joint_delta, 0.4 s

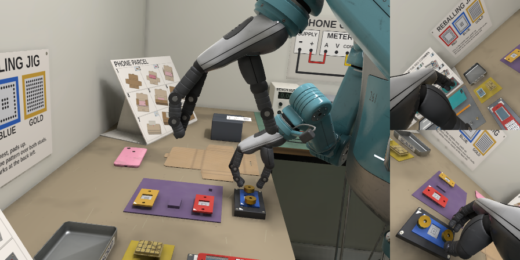R joints 18 2 -50 122 -25 -109 53, 381 -42 48, 0 0 -100, 97 -25 0, 27, tips 12 26 124, 24 68 125, 7 68 125. L joints 62 51 -29 121 58 -107 44, 476 282 260, -8 0 -100, -100 0 8, 96, tips 15 12 123, 21 -106 124, 4 -106 125. Torso joints 310. Base. Camera 511 730 374, 1 -96 -26, -100 -3 7

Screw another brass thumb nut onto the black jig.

R528627541564777646274525t503487501i500513501m499513500
